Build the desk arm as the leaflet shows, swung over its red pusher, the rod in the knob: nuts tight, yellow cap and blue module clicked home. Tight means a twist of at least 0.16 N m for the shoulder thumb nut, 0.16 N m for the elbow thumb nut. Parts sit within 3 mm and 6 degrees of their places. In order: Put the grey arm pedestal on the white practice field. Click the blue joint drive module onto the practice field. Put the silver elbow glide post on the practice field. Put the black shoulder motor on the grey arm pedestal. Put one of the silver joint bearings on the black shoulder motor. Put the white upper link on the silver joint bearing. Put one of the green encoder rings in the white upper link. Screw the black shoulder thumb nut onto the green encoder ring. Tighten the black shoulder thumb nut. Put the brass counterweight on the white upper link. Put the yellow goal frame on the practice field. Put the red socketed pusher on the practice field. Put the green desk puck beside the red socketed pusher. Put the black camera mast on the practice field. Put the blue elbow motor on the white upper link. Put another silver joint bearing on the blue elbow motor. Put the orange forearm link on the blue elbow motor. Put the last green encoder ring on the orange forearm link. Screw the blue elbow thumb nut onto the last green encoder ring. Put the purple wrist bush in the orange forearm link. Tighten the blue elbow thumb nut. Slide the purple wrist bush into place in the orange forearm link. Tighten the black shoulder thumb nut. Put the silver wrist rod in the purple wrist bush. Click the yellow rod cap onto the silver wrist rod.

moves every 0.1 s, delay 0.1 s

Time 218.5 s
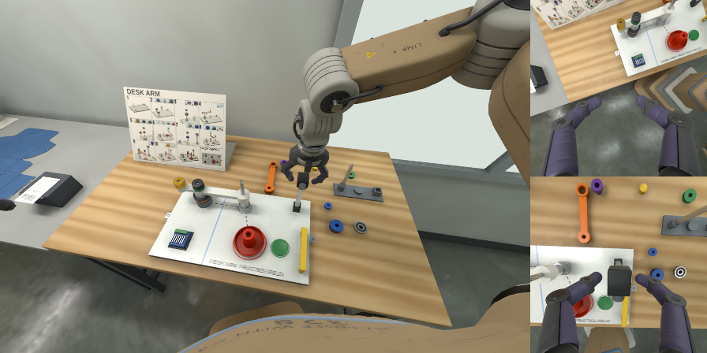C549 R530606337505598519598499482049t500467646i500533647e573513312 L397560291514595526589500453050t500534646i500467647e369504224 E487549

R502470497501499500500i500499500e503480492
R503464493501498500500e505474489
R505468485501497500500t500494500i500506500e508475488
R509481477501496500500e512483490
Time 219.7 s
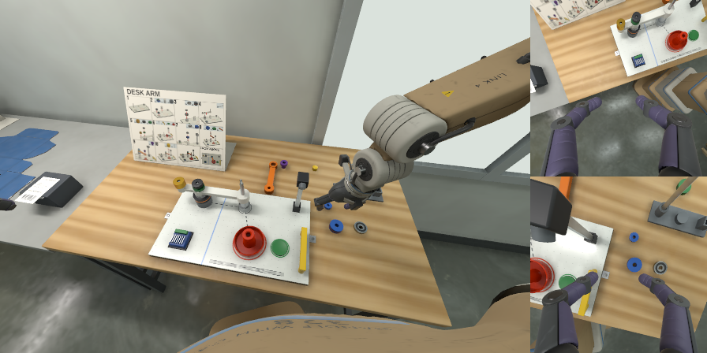C549 R552616319498596526600500506060t500461646i500538647e595517308 L397560292514595526589500453050t500534646i500467647e369504224 E487549

R529542506502494500500e541550486
R521533506502496500500e529537486
R511521504502497500500
R504508501
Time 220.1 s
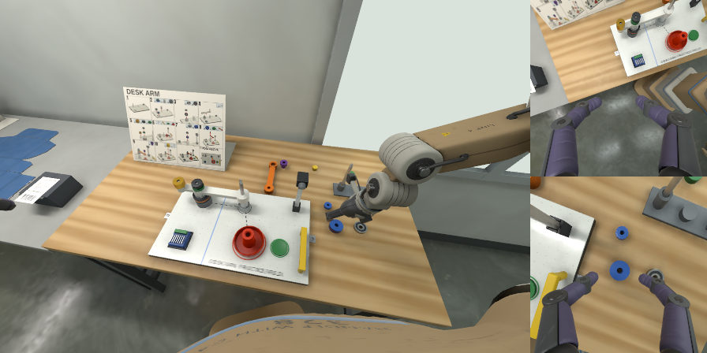C549 R562633321496596529599500514060t500461646i500538647e610536304 L397560292514595527589500453050t500534646i500467647e368504224 E487549

hold
hold
hold
hold
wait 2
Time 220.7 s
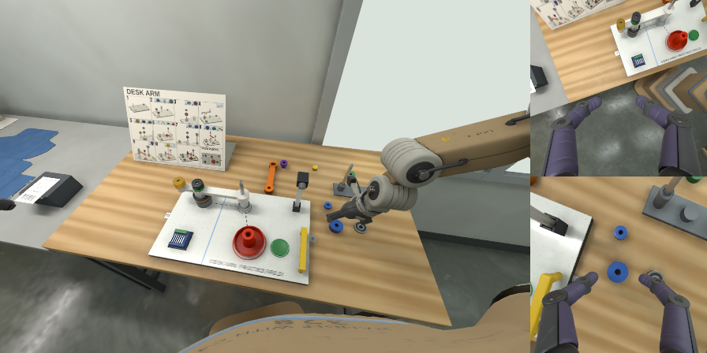C549 R563634321496595529599500515060t500461646i500538647e612538303 L397560292514595526589500453050t500534646i500467647e369504224 E487549

hold
hold
R500499499
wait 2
R500509500
R499519500
R500524500
R500525499
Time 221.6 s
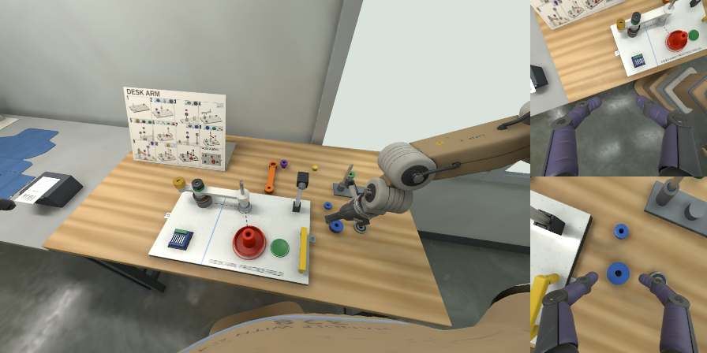C549 R562638322496596529599500515060t500461646i500538647e611541303 L397560292514595527589500453050t500534646i500467647e369504224 E487549

R500519499500500501500
R500513499
hold
R501501499
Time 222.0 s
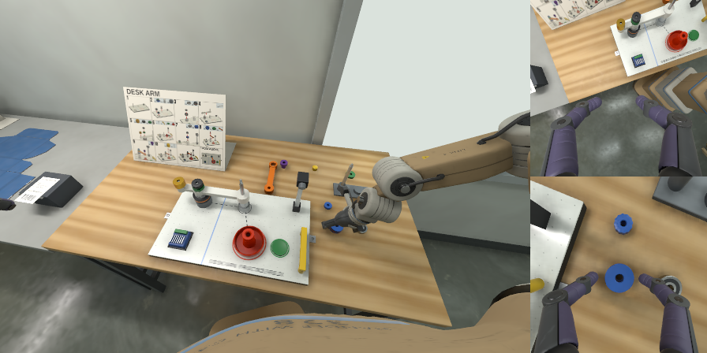C549 R562647322495596529599500515060t500461646i500538647e610546303 L397560292514595526589500453050t500534646i500467647e369504224 E487549

hold
Rt500505500i500495500
hold
Rt500505500i500495500
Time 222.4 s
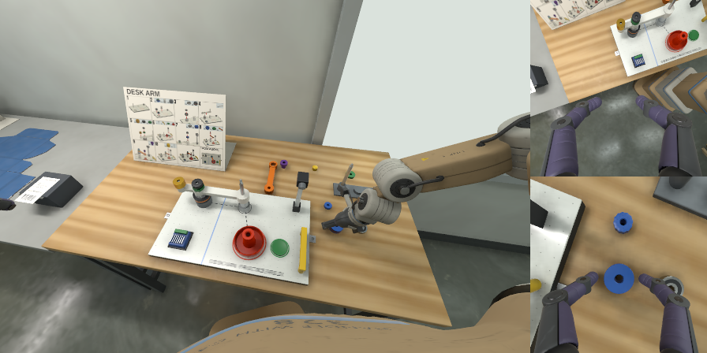C549 R562648322495596529599500515059t500462646i500538647e610547303 L397560292514595527589500453050t500534646i500467647e369504224 E487549

Rt500505500i500495500
Rt500505500i500495500
Rt500506500i500495500
Rt500506500i500494500
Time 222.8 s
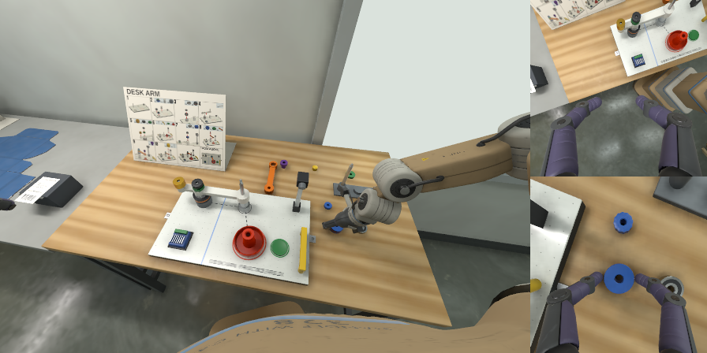C549 R562647322495596529599500515044t500470646i500531647e611547303 L397560292514595526589500453050t500534646i500467647e369504224 E487549

Rt500506500i500494500
Rt500504499i500495499
Rt500510497i500485496
Rt500515495i500476492
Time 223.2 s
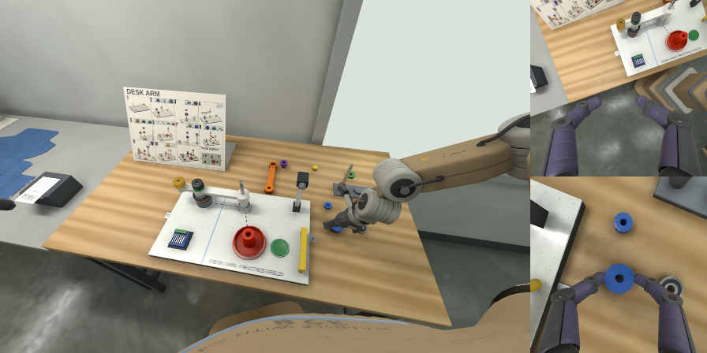C549 R562647322495596529599500515039t500473647i500529647e611547303 L397560292514595526589500453050t500534646i500467647e369504224 E487549

Rt500517494i500474491
Rt500518494i500473491
Ri500474491
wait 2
R500487498
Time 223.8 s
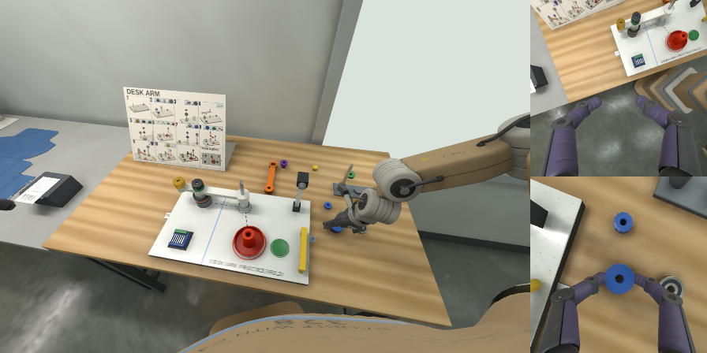C549 R562648322495596529599500515037t500474646i500528647e610547303 L397560292514595526589500453050t500534646i500467647e369504224 E487549

R497474496500498500500
R486462489500495500500
R476457481500493500500e478471515
R466457477500491499500
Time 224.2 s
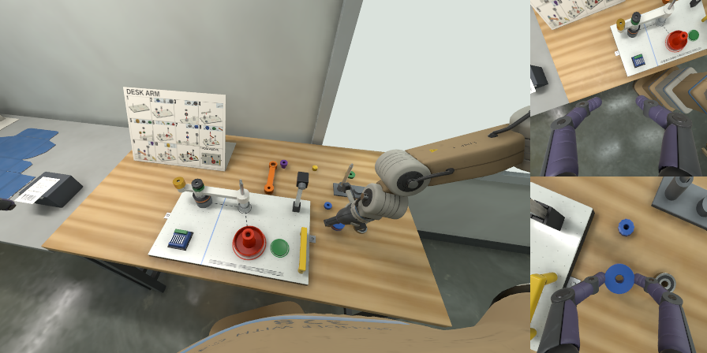C549 R560639320494595529598501518037t500474646i500528647e610542303 L397560292514595526589500453050t500534646i500467647e368504224 E487549

R458460477500489499500
R452465480499488499500
R449468484499487499500
R446470491500487499500
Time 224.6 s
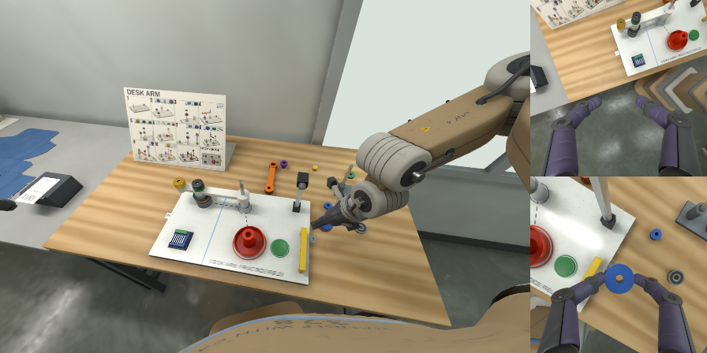C549 R543623311490595528594501533037t500474646i500528647e592530312 L397561292514595526589500454050t500534646i500467647e369504224 E487549

R445472499500487500500
R446475509500487500500e467481498
R447477519500486501500e475486497
R452479529500487501500
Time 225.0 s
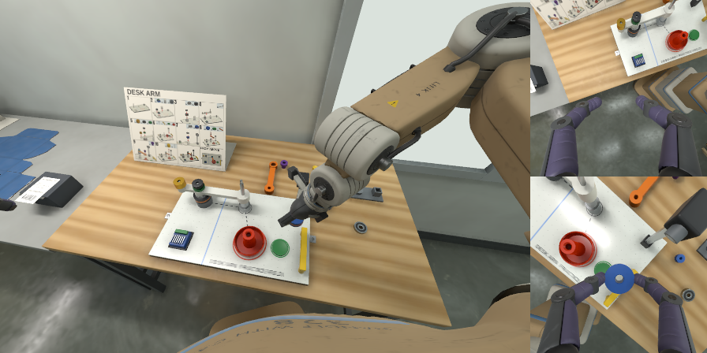C549 R520611311486596526587499550037t500474646i500528647e572520314 L397560292514595526589500454050t500534646i500467647e369504224 E487549

R457481537500488501500
R462484543500489501500
R469487545500491501500
R478491539501493501500
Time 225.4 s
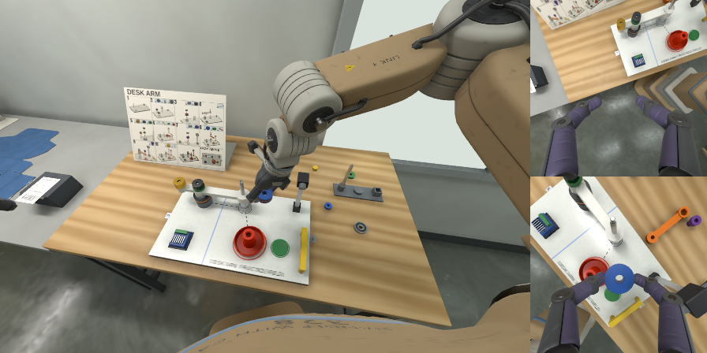C549 R501604326482596522576500565037t500474646i500528647e564517313 L397560292514595527589500454050t500534646i500467647e369504224 E487549

R487494529501496501500
R495496516501498501500
R501498505
hold
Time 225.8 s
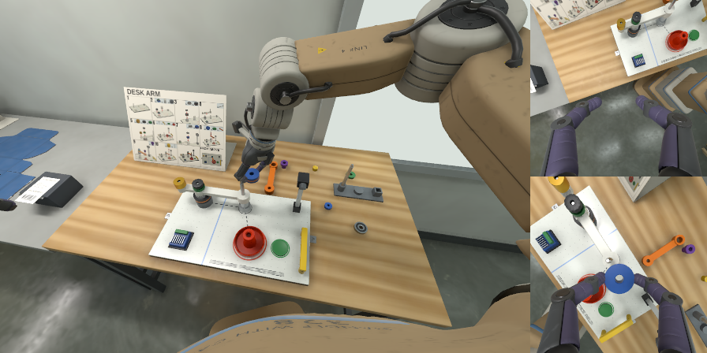C549 R494602339480596520571500570037t500474646i500528647e558518312 L397560291514595527589500454050t500534646i500467647e369504224 E487549

hold
hold
hold
hold
hold
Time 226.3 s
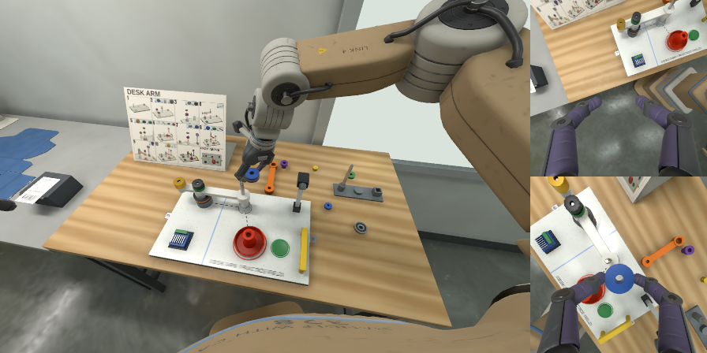C549 R494602339479596521571500570037t500474646i500528647e558518312 L397560291514595526589500453050t500534646i500467647e369504224 E487549

hold
R502498499
R503499499
hold
hold
R501498499
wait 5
R494499499
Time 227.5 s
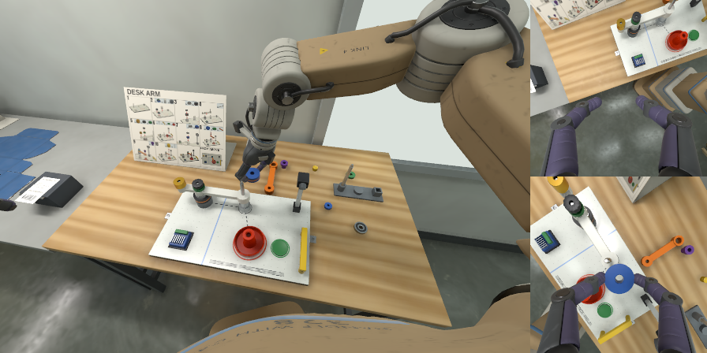C549 R494602339479596521571500570037t500474646i500528647e559518312 L397560291514595526589500453050t500534646i500467647e369504224 E487549

R486500499
R481502499
R482504499
R489506499
